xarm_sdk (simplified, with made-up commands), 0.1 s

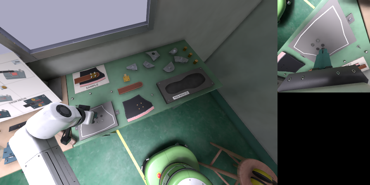R 658 360 64, 18 -10 -98, 51 86 0, 3. Base. Head -22 67. Camera 496 173 552, 36 -15 -92, -38 -93 0
arm.set_servo_cartesian([657.8, 359.7, 63.7, 179.9, 11.9, 149.6])
arm.set_gripper_position(25)
base.move(0.0, 0.0, 0.0)
head.move(-22.1, 67.0)

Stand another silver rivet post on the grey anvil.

arm.set_servo_cartesian([657.4, 358.7, 59.7, 180.0, 11.9, 149.6])
arm.set_gripper_position(0)
head.move(-22.0, 66.9)
